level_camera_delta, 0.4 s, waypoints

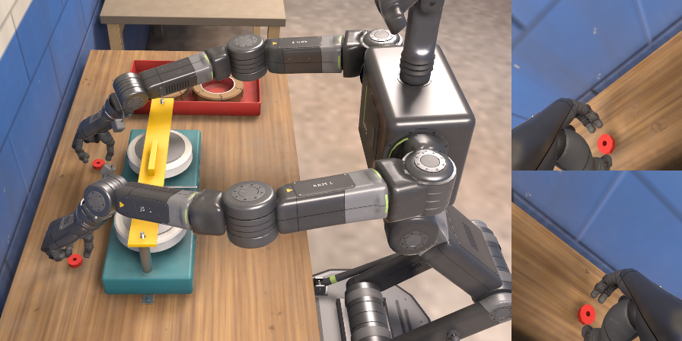R -379 1012 1135, -1 100 -1, -100 -1 -4, 42, tips 15 19 124, 24 76 126, 6 76 125, -10 40 66, -21 39 60. L -367 1013 815, 0 100 0, 100 0 3, 42, tips 15 -18 125, 24 -75 125, 6 -75 125, -10 -40 66, -21 -39 60. Base. Camera 1851, 2 68 73, 100 -4 0

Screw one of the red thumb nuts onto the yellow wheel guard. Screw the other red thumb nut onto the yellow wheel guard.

R500522500500500500493t500504500i500495500m500496500r500499500l500501500 L500522499500500500492t500495500i500504500m500504500r500500500l500500500
